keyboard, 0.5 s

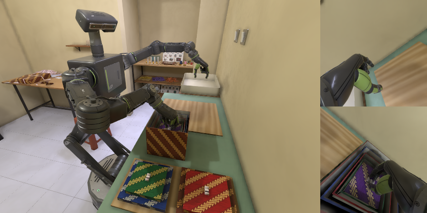R 51 451 623, 2 100 2, 98 -2 -20, 15, tips 15 32 125, 23 63 126, 6 62 125, -10 40 58, -21 39 54. L 303 302 1037, 1 100 0, -97 1 25, 43, tips 15 -7 125, 15 -86 126, 6 -44 75, -10 -40 66, -21 -39 60. Base. Camera 581, 0 47 88, 100 0 0

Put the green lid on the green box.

R> d1 r70 s2 z5 thumb 0 -1 0 ring 0 0 6 little 0 1 4 L> x1
